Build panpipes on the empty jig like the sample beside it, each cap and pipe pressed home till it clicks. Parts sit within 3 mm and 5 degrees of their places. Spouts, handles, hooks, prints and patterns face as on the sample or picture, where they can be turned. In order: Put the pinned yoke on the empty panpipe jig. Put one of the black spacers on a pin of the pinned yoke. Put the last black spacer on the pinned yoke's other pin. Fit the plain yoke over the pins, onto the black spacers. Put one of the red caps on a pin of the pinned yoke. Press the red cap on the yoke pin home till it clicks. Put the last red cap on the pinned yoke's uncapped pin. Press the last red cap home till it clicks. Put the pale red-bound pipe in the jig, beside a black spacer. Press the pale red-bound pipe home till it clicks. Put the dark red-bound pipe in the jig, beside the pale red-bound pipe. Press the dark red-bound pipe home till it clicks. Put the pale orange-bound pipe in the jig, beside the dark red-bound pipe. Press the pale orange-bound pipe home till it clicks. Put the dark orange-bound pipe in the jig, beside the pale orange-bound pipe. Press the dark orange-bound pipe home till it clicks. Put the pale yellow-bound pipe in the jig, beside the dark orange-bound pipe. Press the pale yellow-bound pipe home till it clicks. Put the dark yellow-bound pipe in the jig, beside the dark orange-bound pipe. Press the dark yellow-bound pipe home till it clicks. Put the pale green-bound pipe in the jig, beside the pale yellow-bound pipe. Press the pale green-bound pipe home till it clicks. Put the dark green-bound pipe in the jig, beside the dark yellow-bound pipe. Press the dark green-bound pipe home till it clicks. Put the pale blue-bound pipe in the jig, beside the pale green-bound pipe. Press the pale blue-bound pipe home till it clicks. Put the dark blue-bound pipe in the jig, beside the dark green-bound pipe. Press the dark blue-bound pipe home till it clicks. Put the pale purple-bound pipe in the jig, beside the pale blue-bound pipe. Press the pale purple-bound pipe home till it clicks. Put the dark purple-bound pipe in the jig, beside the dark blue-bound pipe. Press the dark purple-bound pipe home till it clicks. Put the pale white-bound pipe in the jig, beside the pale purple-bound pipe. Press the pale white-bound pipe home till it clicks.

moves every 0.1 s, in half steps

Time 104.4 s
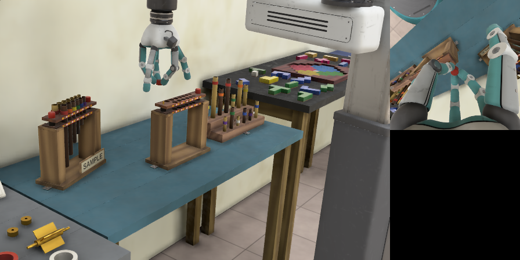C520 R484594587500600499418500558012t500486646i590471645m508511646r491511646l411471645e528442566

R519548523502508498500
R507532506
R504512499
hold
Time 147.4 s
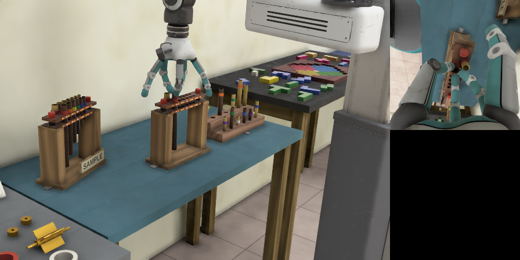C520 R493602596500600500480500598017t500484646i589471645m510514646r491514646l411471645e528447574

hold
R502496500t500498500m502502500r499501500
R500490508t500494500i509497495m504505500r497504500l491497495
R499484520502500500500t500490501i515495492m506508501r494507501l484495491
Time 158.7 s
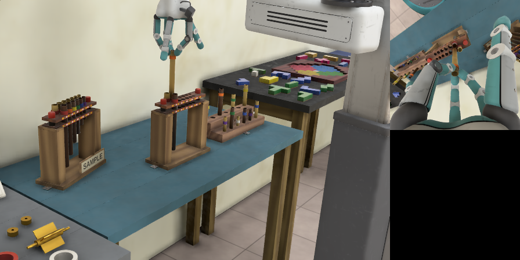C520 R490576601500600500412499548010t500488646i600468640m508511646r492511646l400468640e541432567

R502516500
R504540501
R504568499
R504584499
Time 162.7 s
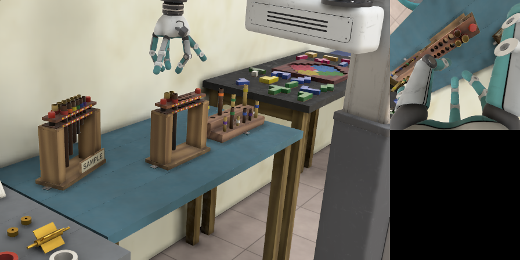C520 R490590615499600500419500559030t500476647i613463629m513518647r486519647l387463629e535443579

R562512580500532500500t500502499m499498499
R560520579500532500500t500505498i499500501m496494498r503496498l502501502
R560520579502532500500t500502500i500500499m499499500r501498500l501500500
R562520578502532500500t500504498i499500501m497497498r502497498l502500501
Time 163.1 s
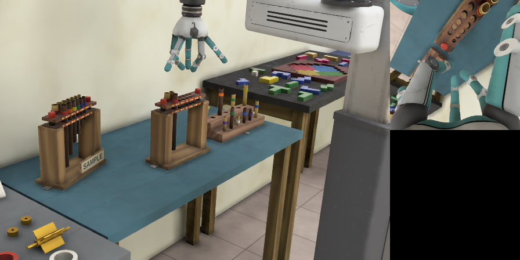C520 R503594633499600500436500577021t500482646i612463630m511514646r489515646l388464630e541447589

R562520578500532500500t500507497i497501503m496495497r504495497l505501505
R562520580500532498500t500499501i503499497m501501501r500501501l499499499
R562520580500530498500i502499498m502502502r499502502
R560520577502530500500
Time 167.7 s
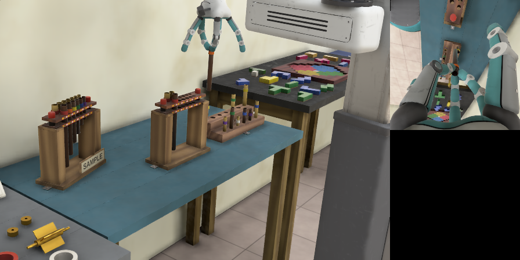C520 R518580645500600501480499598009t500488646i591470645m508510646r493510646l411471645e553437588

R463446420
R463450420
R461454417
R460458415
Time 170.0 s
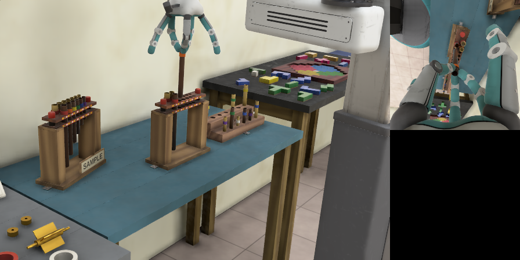C520 R497574600500600500480500598009t500488646i589471645m508510646r493510646l411471645e546428566

R500508498
R500508498
R500510500
R502510500
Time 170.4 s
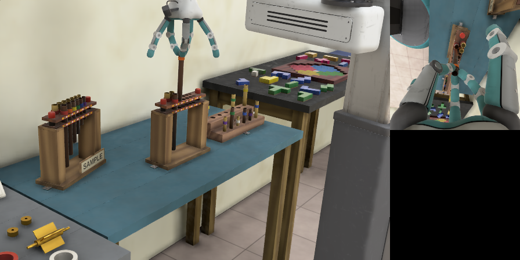C520 R496576600500600500480500598009t500488646i589471645m508510646r493510646l411471645e544430566

R502508500
R502508500
R502506498
hold
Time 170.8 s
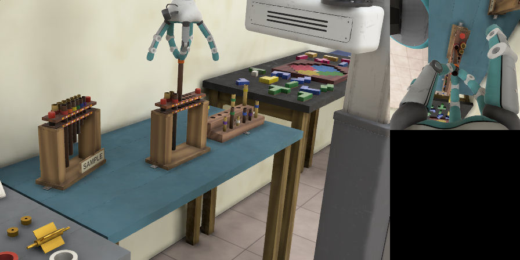C520 R496578600500600500480500598009t500488646i589471645m508510646r493510646l411471645e543431567

hold
hold
R502514500
R502536500
R502562500
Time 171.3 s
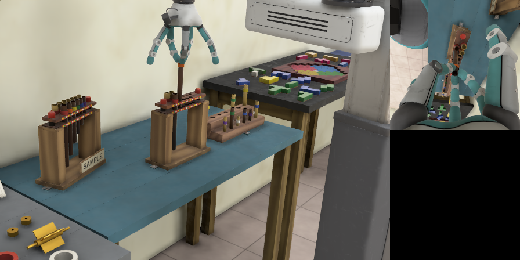C520 R496582600500600500480500598009t500488646i589471645m508510646r493510646l411471645e541433569

R502578500
R504572499
R504558499
R502542498
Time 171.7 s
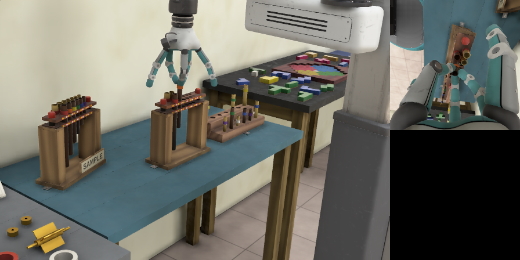C520 R496596600501600500480500598009t500488646i589471645m508510646r493510646l411471645e532443575

R502530500t500510495m494492495r505492495
R502516500t500503498m498497498r502497498
Rt500499500m500501500r500501500
hold
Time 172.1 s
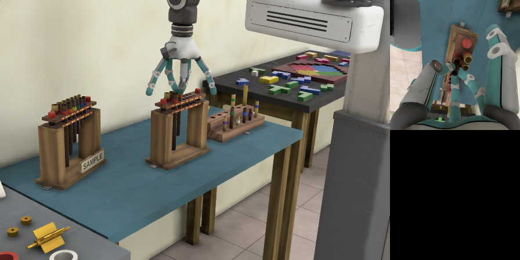C520 R496602600500600500480500598011t500487646i589471645m508511646r492511646l411471645e530446576

Rm501501500r499501500
Rt500499500
Rt500498499m502502499r498502499
Rt500497499
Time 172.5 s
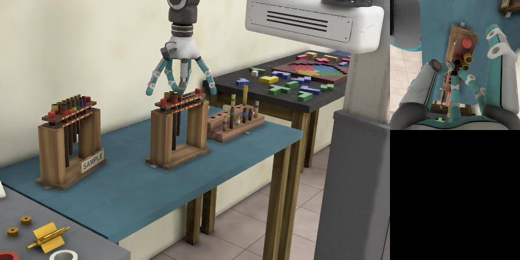C520 R496602600500600500480500598014t500485646i589471645m509512646r491512646l411471645e530446576

Rt500498500
Ri510497495m501501501r499501501l490497495
Rt500498501i511496493m501502501r499502501l489497494
R501494504t500495501i513496492m503505501r497505501l485495491
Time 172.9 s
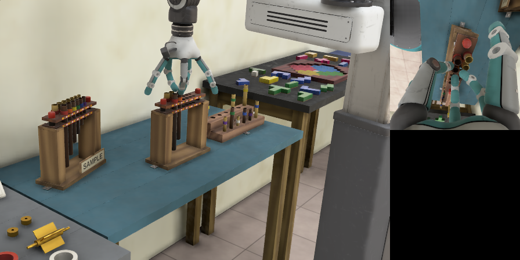C520 R496602600500600500480500598019t500483646i596469642m510514646r490514646l404469642e530446576

R499486514t500491500i511496492m506509500r495507500l488496491
R498486528t500489500i512496491m507510500r493509500l489497492
R496492538t500490500i509497492m506509500r493509500l492497493
R494500534t500493500i507498494
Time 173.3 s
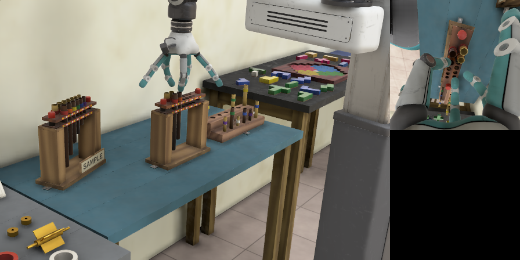C520 R495600605500600500480500598037t500473646i608465634m516522646r485521646l392465633e532446578

R498504518l497499497
R501506504
R502510498l498500499
R502514498
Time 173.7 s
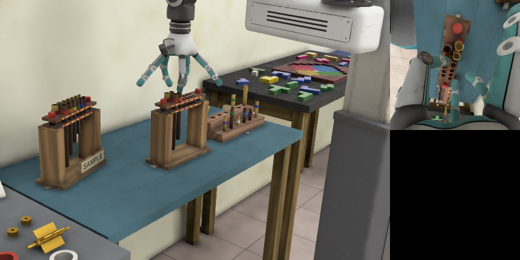C520 R494602608500600500480500598048t500469646i613463629m519526646r481526646l388463629e531448580

R502520498
R502522498
Rt500497503
hold
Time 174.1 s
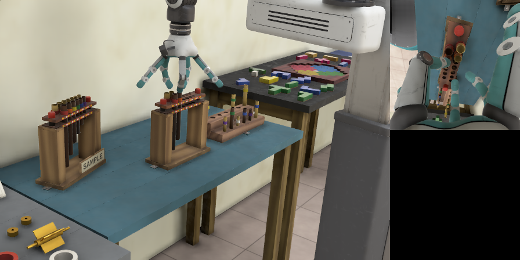C520 R495603607500600498480502598046t500472643i613463629m519526646r481526646l387463629e530449580

Rt500494505
Rt500493505
Rt500492505
R501508504t500491505
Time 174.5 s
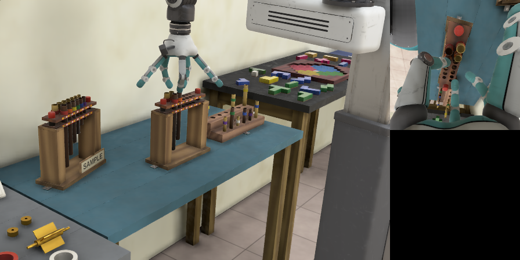C520 R495602607501600498480502598046t500472645i613463629m519526646r481526646l387464629e531449580

R501488504
R509458514t500500501m498497500r502498500
R521428527t500509498m496494500r504495500
R538432550t500513498m494492500r506492500
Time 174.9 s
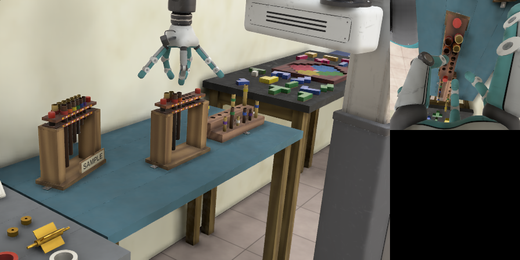C520 R496594611500600500480500598045t500469648i613463629m517524646r482525646l387464629e536443579

R552466571502502502500t500510499m494491500r507491500
R559496585500504500500m497496500r503496500
R560512589t500505500m497496500r503496500
R560518587500502500500t500503499m499498499r501498499l501500500
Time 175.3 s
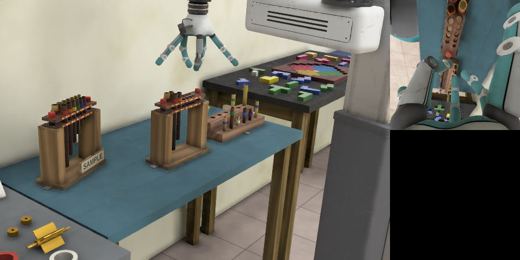C520 R506591626500600500481500598027t500479647i613463629m512517647r487518647l387464629e544443587

R560520587502502500500t500508496i496501504m496494497r504494497l503501502
R560518587502502500500t500501500i500499500m500499500r500499500l500500499
R560518587502504500500t500503499i499500501m498497499r502497499l500500501
R560518587t500505498i497501502m497496498r503496498l502501502
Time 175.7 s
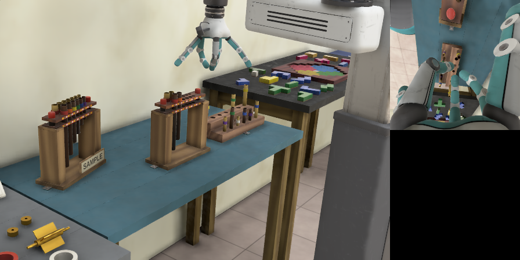C520 R520596648499600500484500599019t500483645i612463630m510514646r489514646l388464630e551449598

R560518587500502498500t500499500i501500499m500501500r500501500l499499499
R558518587500502498500t500496502m501502502r499502502
R558518587502502500500
R559518585502504500500
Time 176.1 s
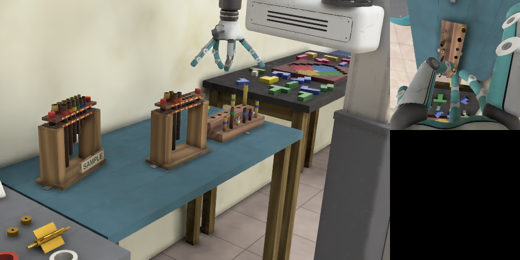C520 R533600668500600500485500599020t500482646i612463630m510514647r489515646l388463629e558459608

R561518585
R560518587
R558518587502502500500
R553528582502504500500
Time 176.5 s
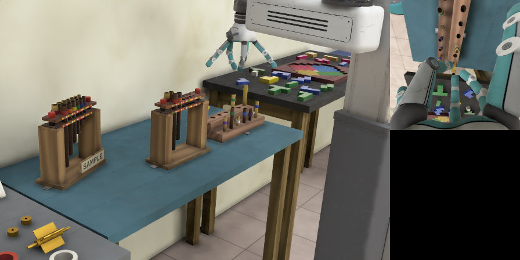C520 R546604688499600500487500599021t500481646i612463629m511515647r489515647l387463629e566471617

R549544573
R536552549
R517548522
R505532507
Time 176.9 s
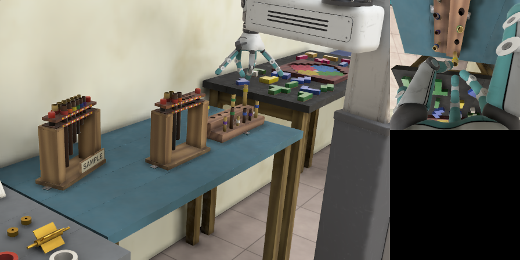C520 R554615700499600500488500599021t500481646i612463629m511515647r489515647l387463629e570488622

R500512500
hold
hold
hold
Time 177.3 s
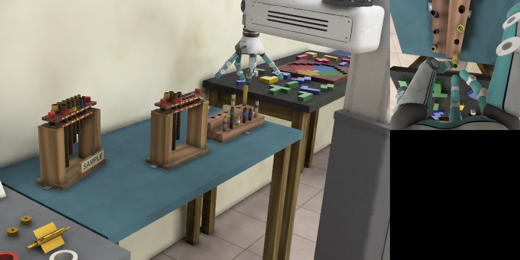C520 R554617700499600500488500599021t500481646i612463629m511515647r489515647l387463629e570489622

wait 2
R499496496
hold
R498498498
hold
